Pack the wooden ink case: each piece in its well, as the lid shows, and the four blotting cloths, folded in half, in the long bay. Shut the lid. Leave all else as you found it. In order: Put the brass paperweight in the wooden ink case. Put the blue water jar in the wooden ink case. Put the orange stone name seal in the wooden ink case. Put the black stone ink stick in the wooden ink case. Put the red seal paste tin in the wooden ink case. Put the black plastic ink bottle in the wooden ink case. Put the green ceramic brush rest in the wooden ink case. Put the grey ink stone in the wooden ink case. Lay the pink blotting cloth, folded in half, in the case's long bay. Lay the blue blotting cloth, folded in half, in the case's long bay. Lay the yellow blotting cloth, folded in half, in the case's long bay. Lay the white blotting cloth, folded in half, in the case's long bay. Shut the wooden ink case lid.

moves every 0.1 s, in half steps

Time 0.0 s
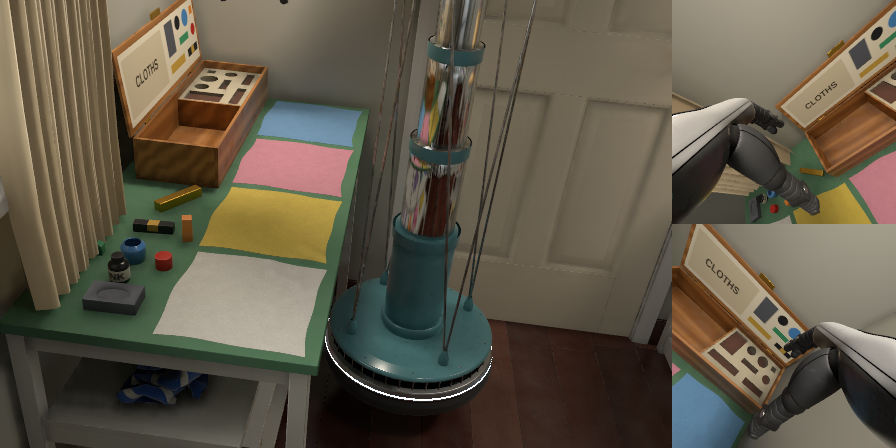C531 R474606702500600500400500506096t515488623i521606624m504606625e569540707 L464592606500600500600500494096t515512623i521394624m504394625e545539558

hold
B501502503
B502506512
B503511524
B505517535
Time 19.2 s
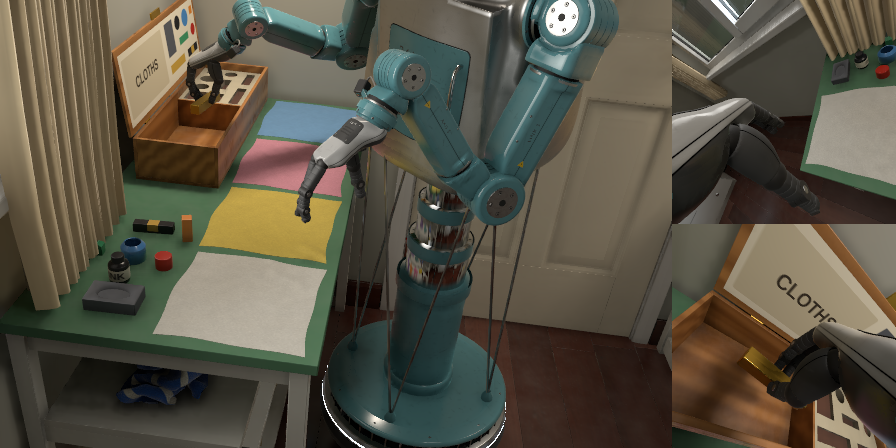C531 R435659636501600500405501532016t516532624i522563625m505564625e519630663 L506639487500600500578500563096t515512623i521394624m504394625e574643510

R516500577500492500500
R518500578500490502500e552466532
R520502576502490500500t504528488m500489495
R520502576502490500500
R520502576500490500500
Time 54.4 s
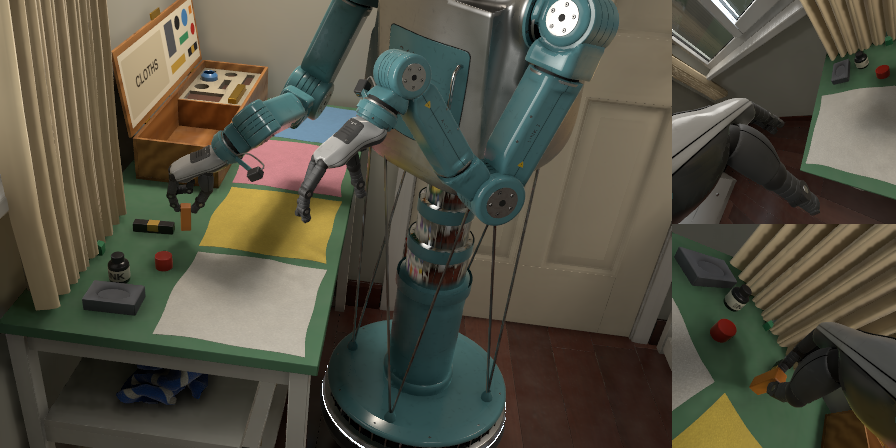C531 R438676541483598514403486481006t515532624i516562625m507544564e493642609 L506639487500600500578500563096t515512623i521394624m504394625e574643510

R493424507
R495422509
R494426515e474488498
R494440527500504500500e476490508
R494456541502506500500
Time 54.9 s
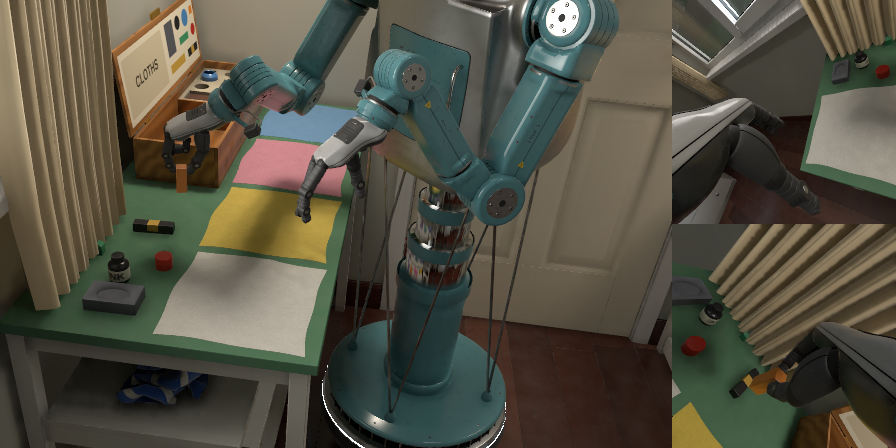C531 R437657545483598514403486482006t515532624i516562625m507544563e488639609 L506639487500600500578500563096t515512623i521394624m504394625e574643510

R495474558502506498500
R495486570500508498500
R496494578500510500500
R496496580500510500500
R495498582502508500500
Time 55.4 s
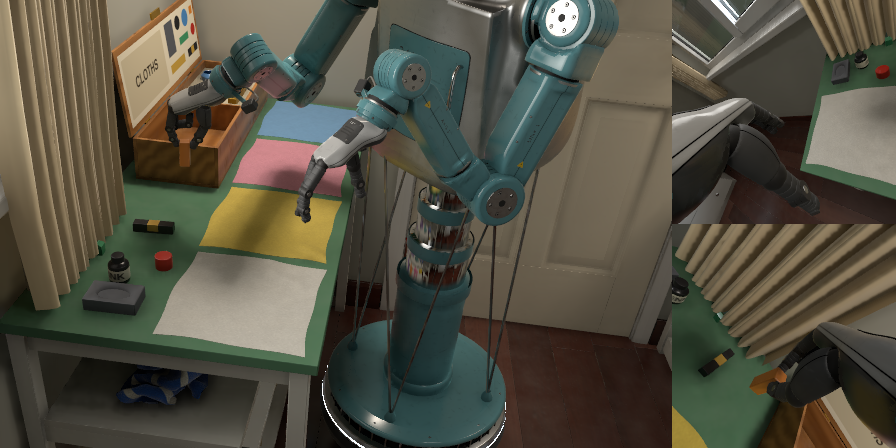C531 R435653561484598515402486488006t515532624i516562625m507544563e488640622 L506639487500600500578500563096t515512623i521394624m504394625e574643510

R495498582502508500500
R495498582502510500500e512488569
R498498581500510500500
R496498580500508500500
R495498582500508500500
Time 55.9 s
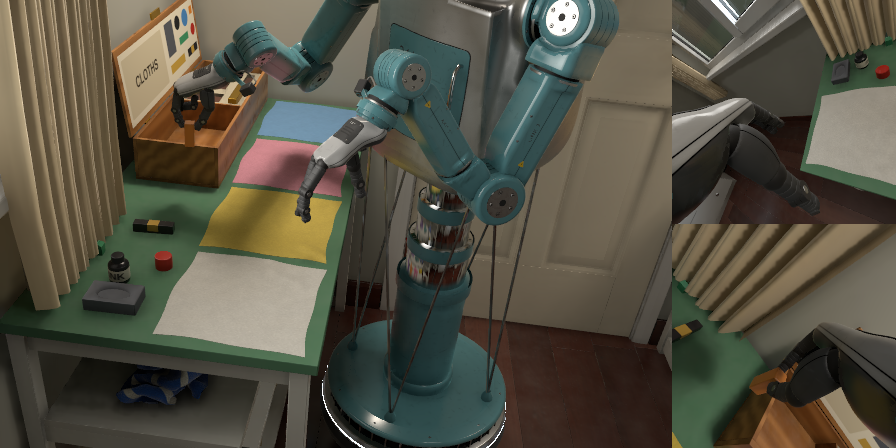C531 R434653585486598516401486496006t515532624i516562625m507544563e493637640 L506639487500600500578500563096t515512623i521394624m504394625e574643510

R495496582502510500500
R495496582502510500500
R496498580502508500500
R497498583500508500500
R499498583500508500500
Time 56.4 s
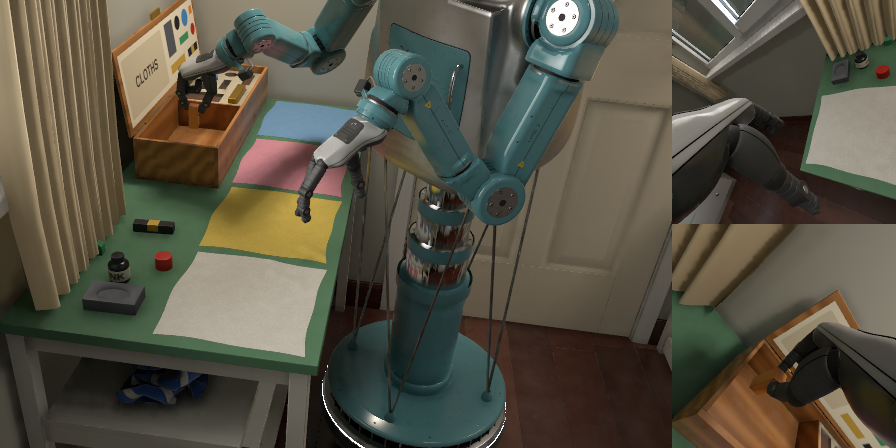C531 R433652605487597518401486503006t515532624i516562625m507544563e501631656 L506639487500600500578500563096t515512623i521394624m504394625e574643510

R501498581502506500500e542470555
R501500581
R503500582
R505502582500502500500
R505500582
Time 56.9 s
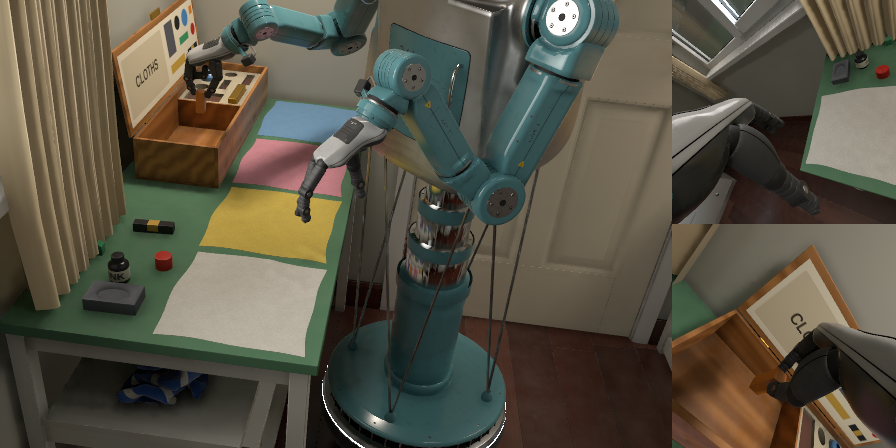C531 R433652628488598518401486507006t515532624i516562625m507544563e514624669 L506639487500600500578500563096t515512623i521394624m504394625e574643510

R505500584502502500500
R505502584
R505502582500502500500
R505500582
R505500582500502502500
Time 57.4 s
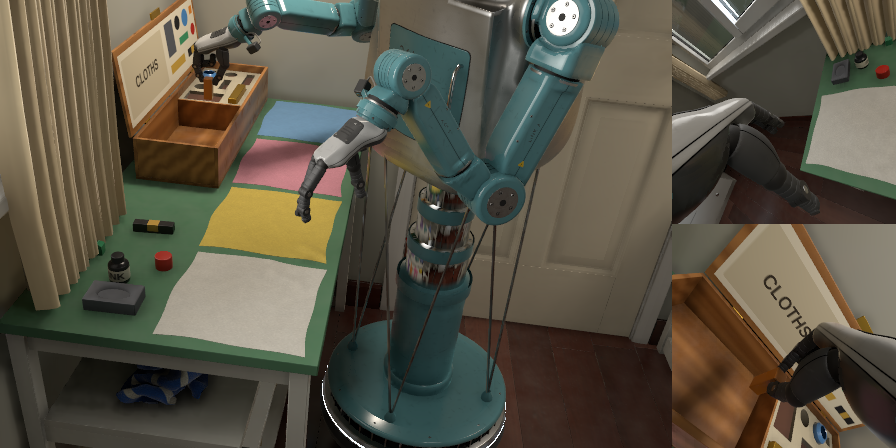C531 R434652650488598518401487508006t515532624i516562625m507544563e528617675 L506639487500600500578500563096t515512623i521394624m504394625e574643510

R503500582e536468518
R505502582502502500500
R503500582502502500500
R505500582500502500500e524492500
R505500582500502500500e521500495
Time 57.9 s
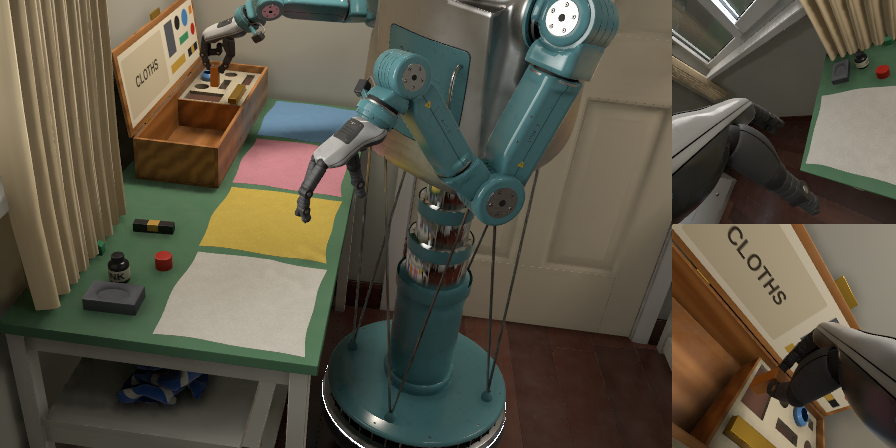C531 R435652670488597519401486509006t515532624i516562625m507544563e536610678 L506639487500600500578500563096t515512623i521394624m504394625e574643510

R505502582e516510490
R505502582e509504495
R505500582500502500500e504498501
R503500582e498500500
R501502581e491498503
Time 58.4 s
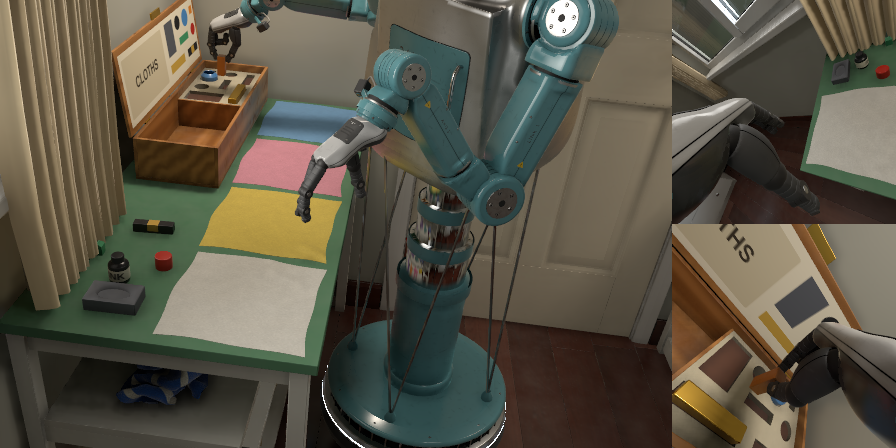C531 R437653694488598519402486511006t515532624i516562625m507544563e538611678 L506639487500600500578500563096t515512623i521394624m504394625e574643510

R500504579502502500500
R494508578
R486514575
R478520574
R475524571
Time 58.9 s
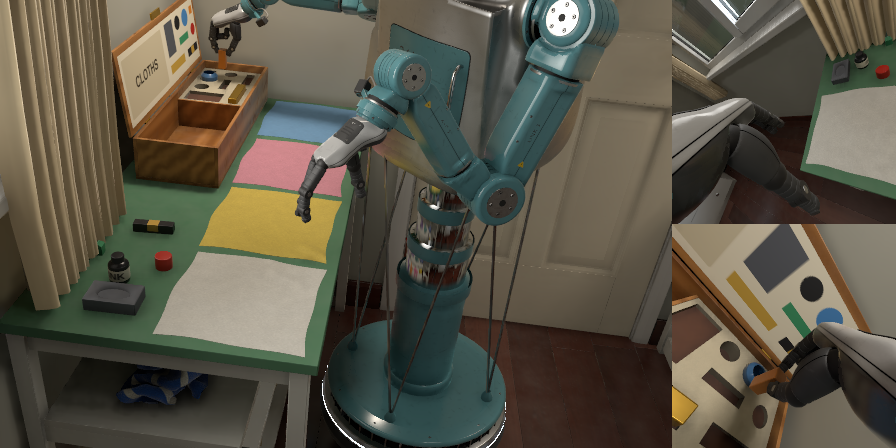C531 R434656714488597519402486511006t515532624i516562625m507544563e531607681 L506639487500600500578500563096t515512623i521394624m504394625e574643510

R474522561
R478518547
R485514532
R491510521
hold
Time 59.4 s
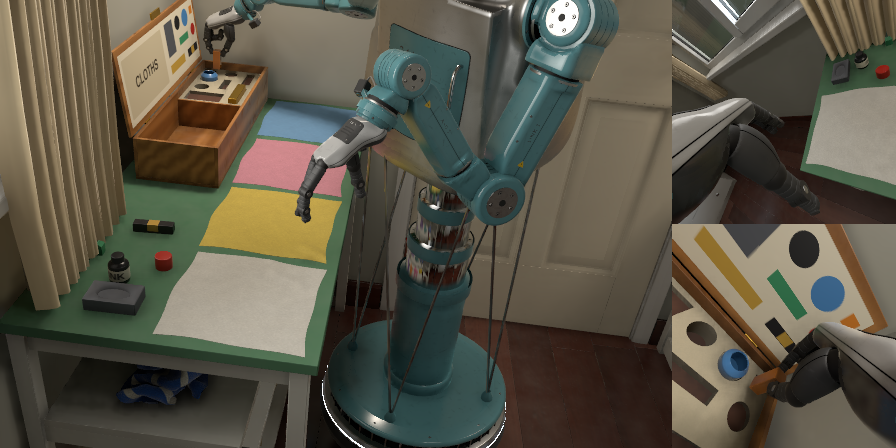C531 R429660725488597519402486511006t515532624i516562625m507544563e521607682 L506639487500600500578500563096t515512623i521394624m504394625e574643510

R499500504
hold
hold
hold
R498500500498500500500
R496502501
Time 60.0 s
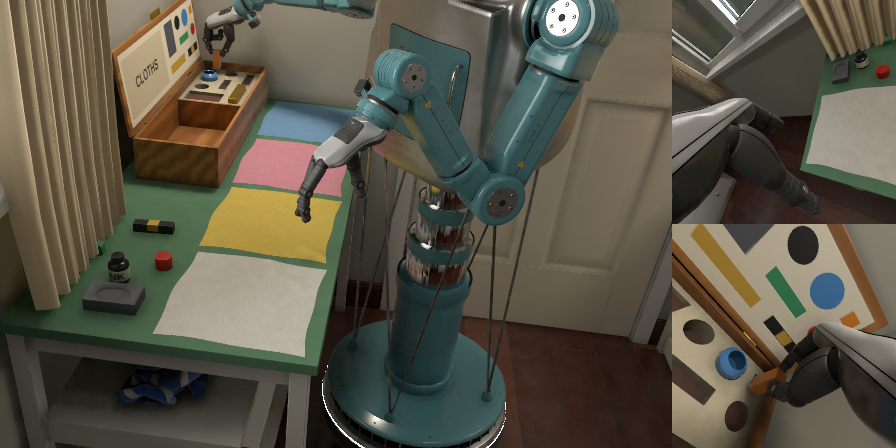C531 R428661726488598519402486512006t515532624i516562625m507544563e520606682 L506639487500600500578500563096t515512623i521394624m504394625e574643510

R491504505
R491504505
R491502505498500498500
R493502505
R491502505
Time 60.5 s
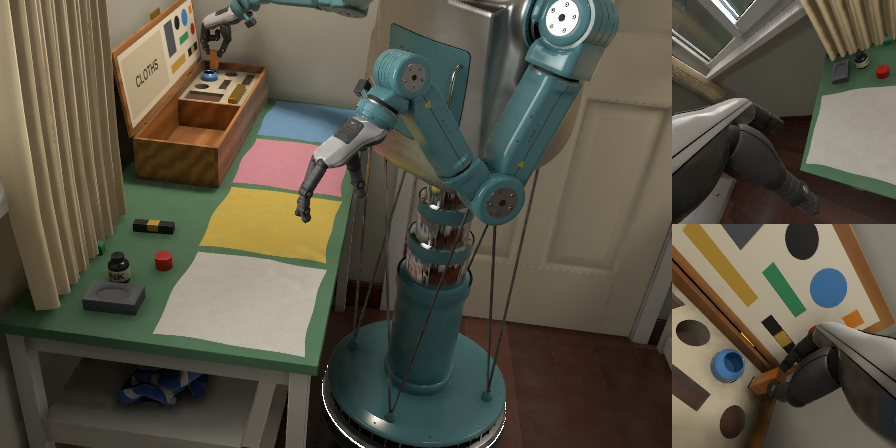C531 R426661727489598518402487512006t515532624i516562625m507544563e516606682 L506639487500600500578500563096t515512623i521394624m504394625e574643510

R491504505
R491502505
R493504505
R495504505498498500500
R497506504
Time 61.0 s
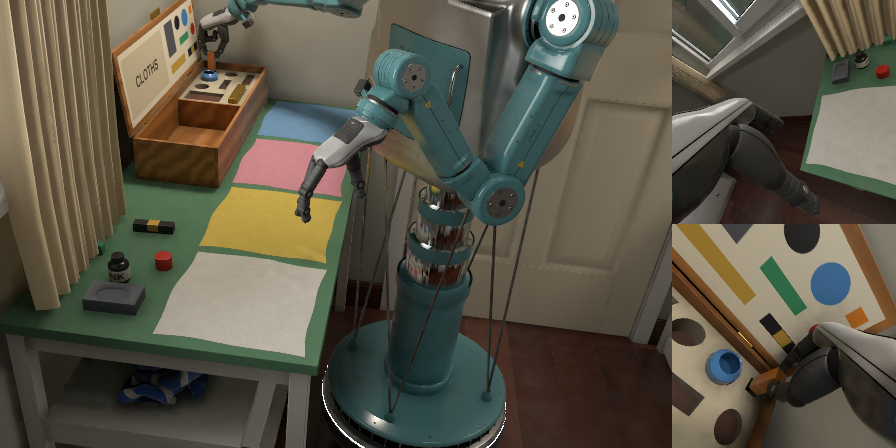C531 R424663728489598517401487511006t515532624i516562625m507544563e513606681 L506639487500600500578500563096t515512623i521394624m504394625e574643510

R498508502500500500500
R500510500
R500510500
R500510500
R500510500
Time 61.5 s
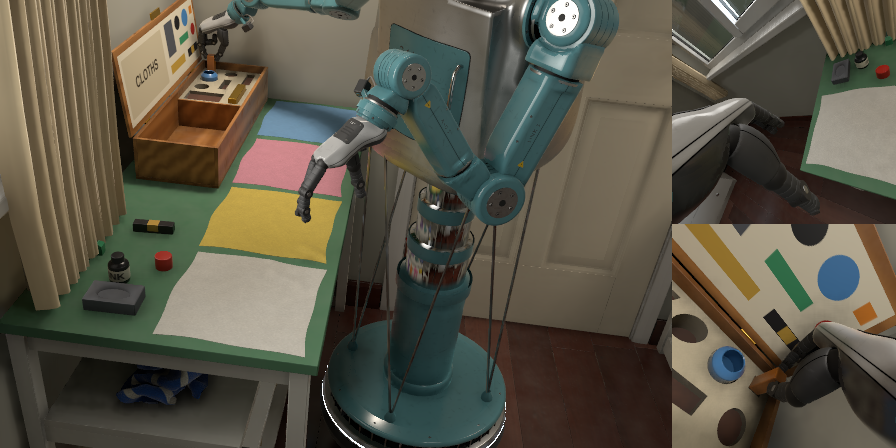C531 R424665728489598517401487511006t515532624i516562625m507544563e511607681 L506639487500600500578500563096t515512623i521394624m504394625e574643510

R500510498
R500510498
R500510500
R500510500
R500510500
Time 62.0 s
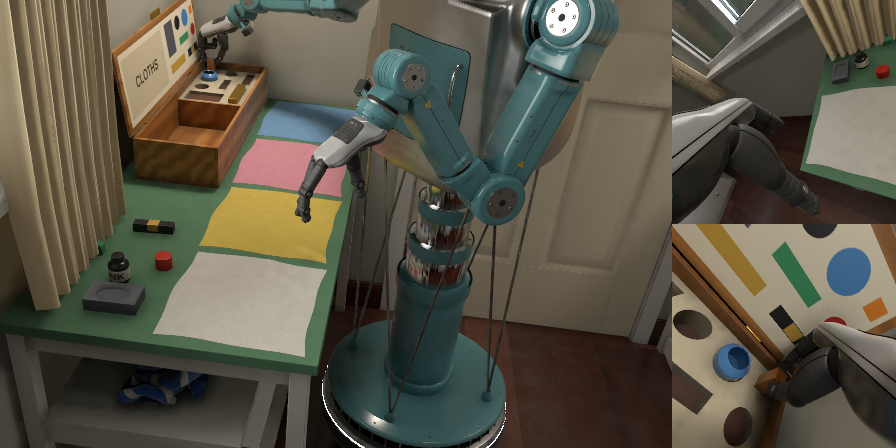C531 R424668728489598517401487511006t515532624i516562625m507544563e511608680 L506639487500600500578500563096t515512623i521394624m504394625e574643510

R500510500
R500510500
R500506500
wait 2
Rt501509497i501491497m500501500
Rt500503499i500497499
Rt500499500i500501500m500499500
R500500500t500499500i500501500m500499500
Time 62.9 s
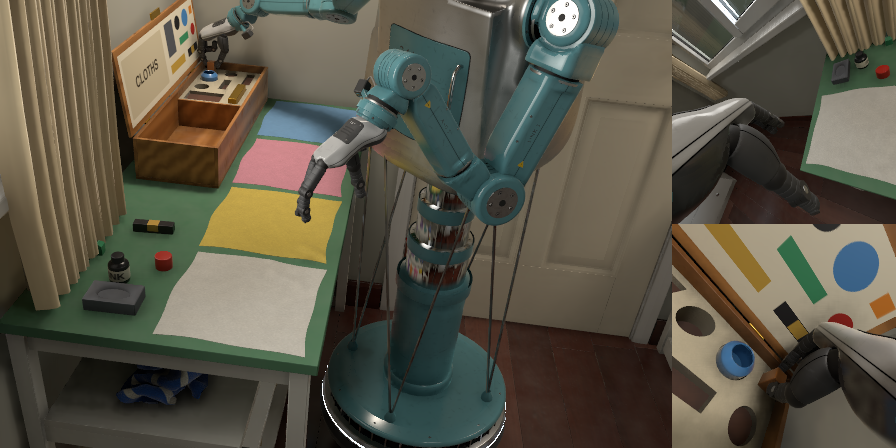C531 R424670728489598517401487511008t515531624i515563625m507545563e510609679 L506639487500600500578500563096t515512623i521394624m504394625e574643510

Rt500498500i500502500
hold
hold
Rt500499500i500501500m500500504
Rt500499500i500501500m500499506
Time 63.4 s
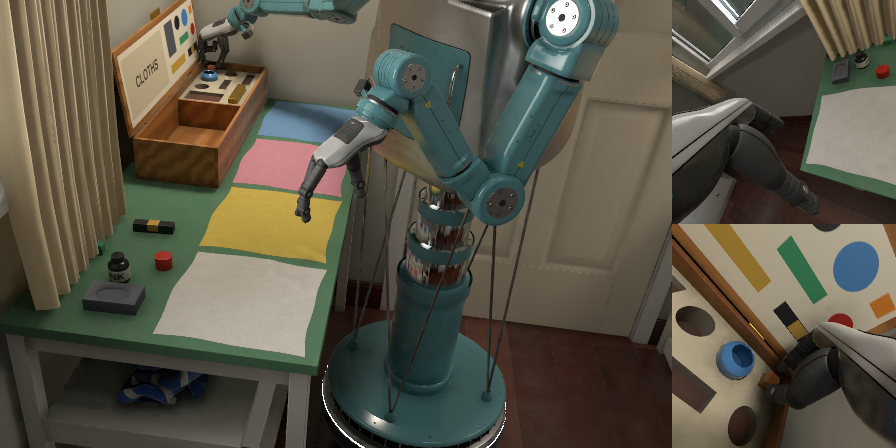C531 R424670728489598517401487511010t515529624i515565625m507544563e510609679 L506639487500600500578500563096t515512623i521394624m504394625e574643510

R500496500m500500509
R500490500i500501500
R502482498
R505478497m499500502
R511474492m499500502
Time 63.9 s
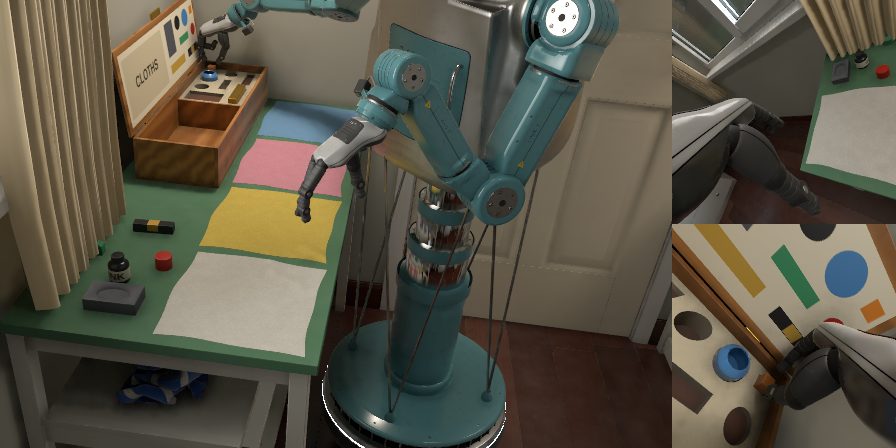C531 R425666728489598517401487511011t515528624i515566625m507543572e512608680 L506639487500600500578500563096t515512623i521394624m504394625e574643510

R516474488
R521476485
R521478483
R521480485
R516484488
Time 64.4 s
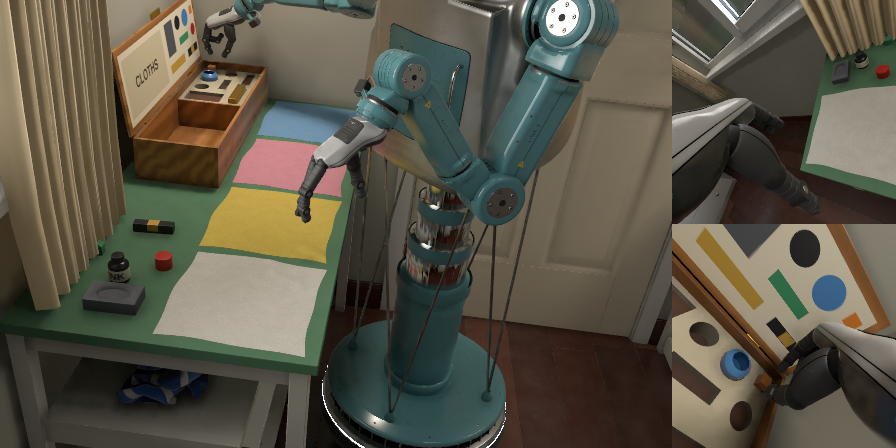C531 R430660724489598518401487511012t515528624i515566625m506543574e521606682 L506639487500600500578500563096t515512623i521394624m504394625e574643510

R511490492
R507494493
hold
hold
hold
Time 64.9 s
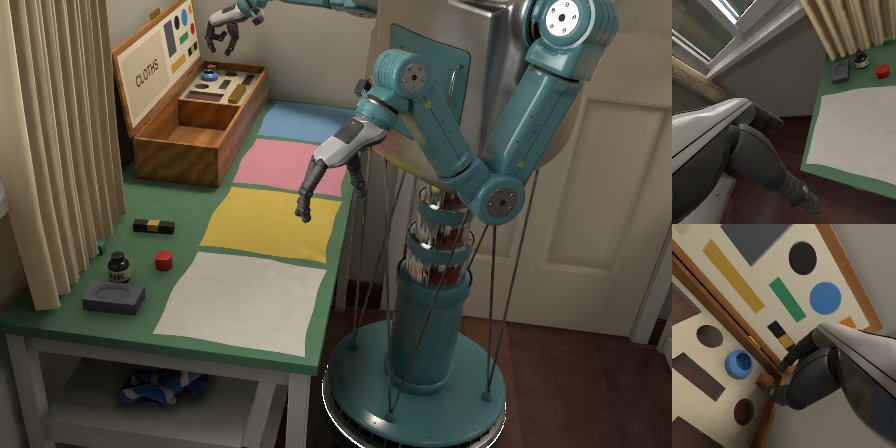C531 R431659723489598517401487511012t515528624i515566625m506543574e524606682 L506639487500600500578500563096t515512623i521394624m504394625e574643510

R500498488498498498500
R500498474498496498500
R503498454496494497500
R504498438494492497500e519512493
R502498421495488495500e520518489
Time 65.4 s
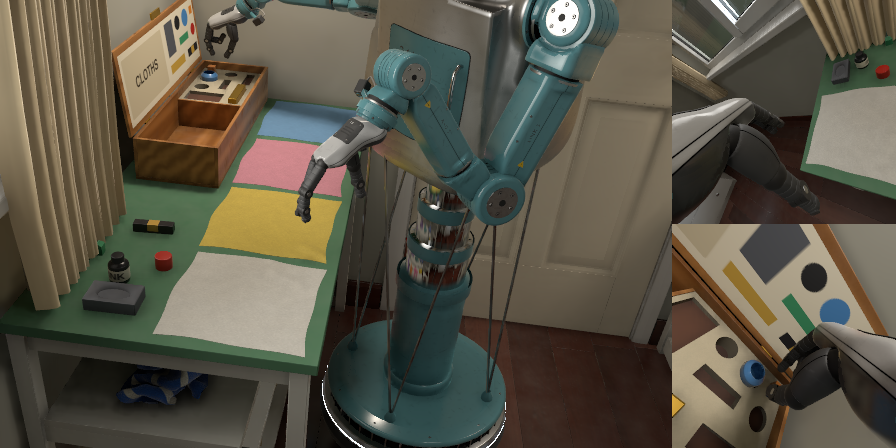C531 R432658714491598515401489507012t515528624i515566625m506543574e527607682 L506639487500600500578500563096t515512623i521394624m504394625e574643510

R504498410495486495500e518518489
R503496405493486493500
R503494405491486493500
R505496406493486495500
R505498406493486495500
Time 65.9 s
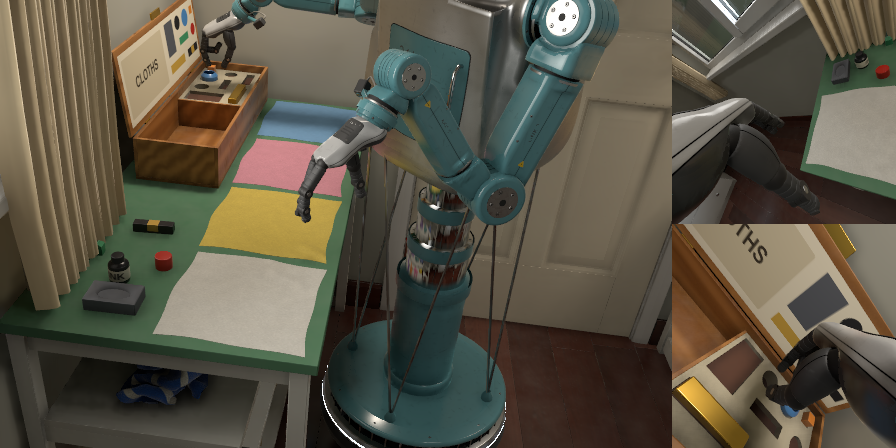C531 R433657689494599509400495495012t515528624i515566625m506543574e531610680 L506639487500600500578500563096t515512623i521394624m504394625e574643510

R503496405493486495500
R503496405491486493500
R503496405491486493500
R501496405493486495500
R499498405494482497500
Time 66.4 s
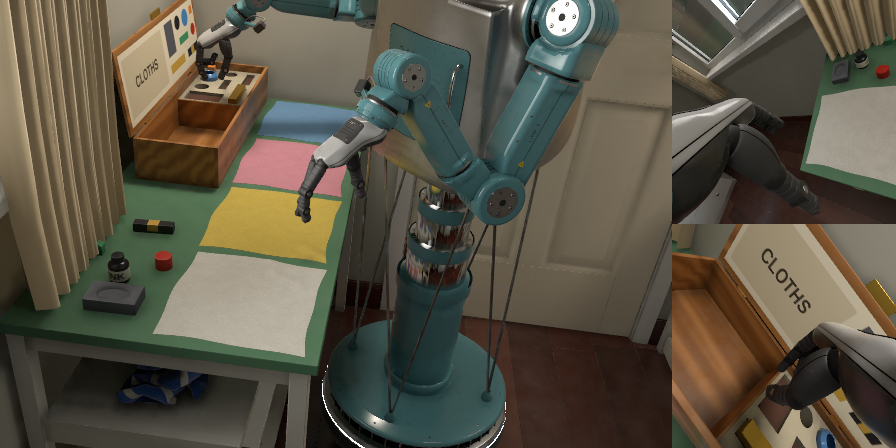C531 R434656664499600502401499483012t515528624i515566625m506543574e529611679 L506639487500600500578500563096t515512623i521394624m504394625e574643510

R497500404494478497500
R495500404496472497500
R493502404498468498500
R491504403500468500500
R491502405498468500500
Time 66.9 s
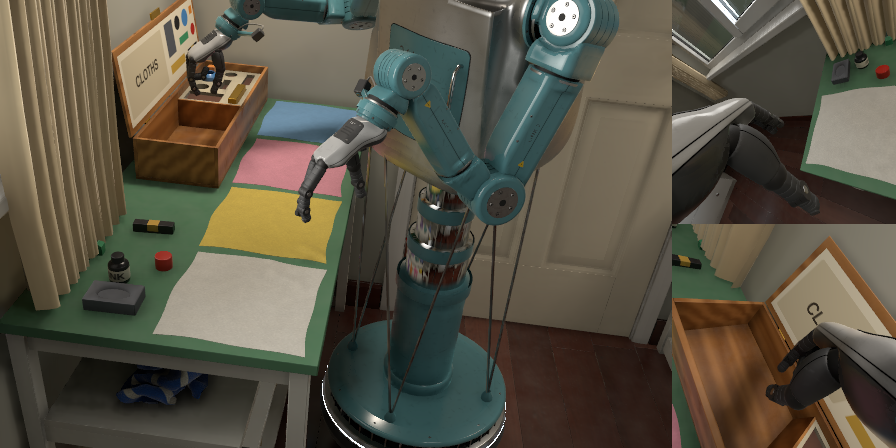C531 R433656638501600501409501459012t515528624i515566625m506543574e520612678 L506639487500600500578500563096t515512623i521394624m504394625e574643510

R491502405498468500500
R491502403498468500500
R491502403500468500500
R491502405500468500500
R491502405498468500500
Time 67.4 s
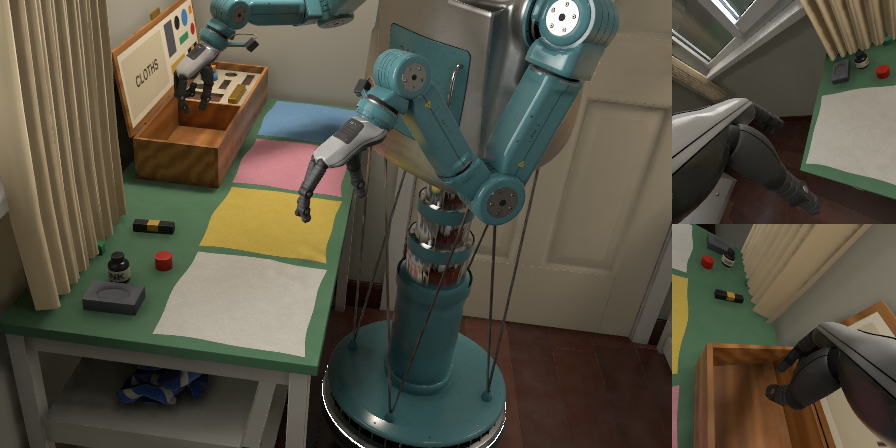C531 R431657616501600501422501437012t515528624i515566625m506543574e503611676 L506639487500600500578500563096t515512623i521394624m504394625e574643510

R491502403498468500500
R489504403498468502500
R489504405498466502500
R491504405498466500500
R489504405498468500500
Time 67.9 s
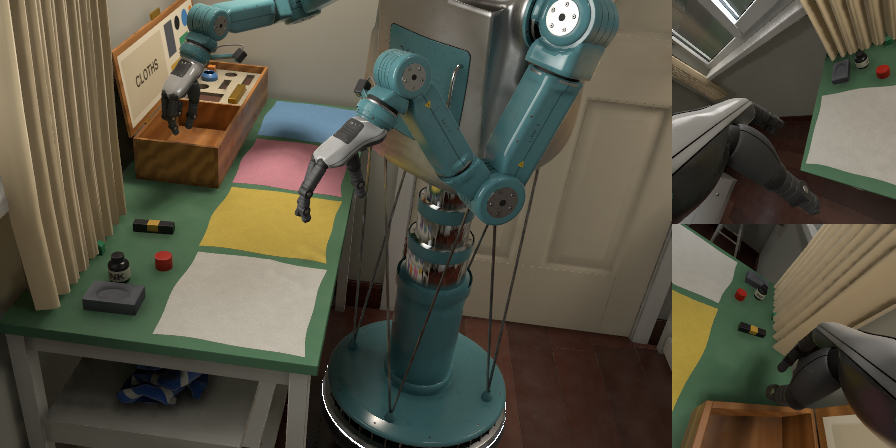C531 R429658588501600501447501415012t515528624i515566625m506543574e482609667 L506639487500600500578500563096t515512623i521394624m504394625e574643510

R486512409498470500500
R488522411498468500500
R485534413498468500500
R485542415498470502500
R482548418498470502500
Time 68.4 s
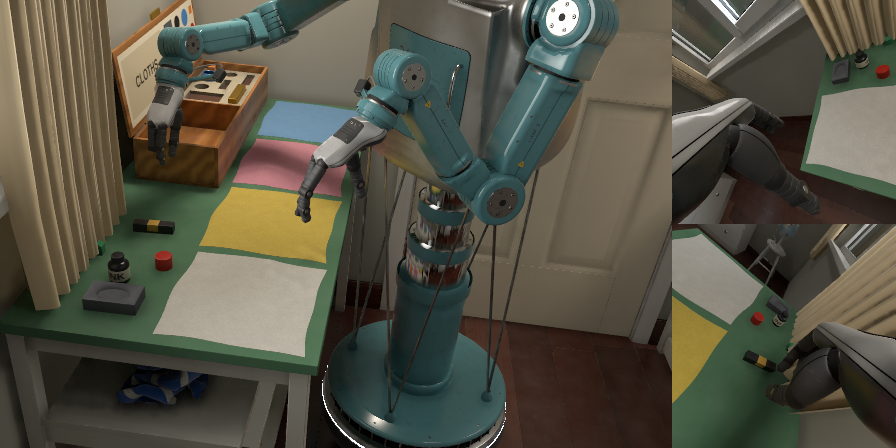C531 R425665565501600500473500404012t515528624i515566625m506543574e471618646 L506639487500600500578500563096t515512623i521394624m504394625e574643510

R484548423500470500500
R484542433500474500500
R489534444500480502500
R492524462500486502500
R494516475500490502500
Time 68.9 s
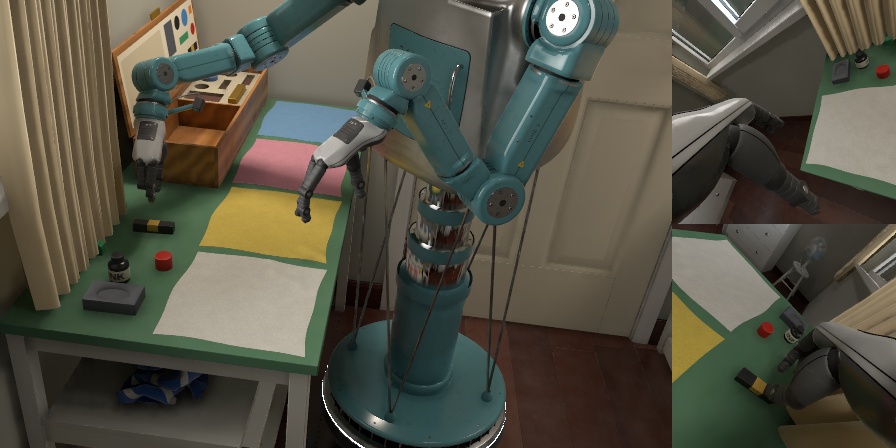C531 R422675549501600500494500400012t515528624i515566625m506543574e467622626 L506639487500600500578500563096t515512623i521394624m504394625e574643510

hold
hold
hold
hold
Rt500498501i500502501m500500502
Rt500490502i500511502m500501511
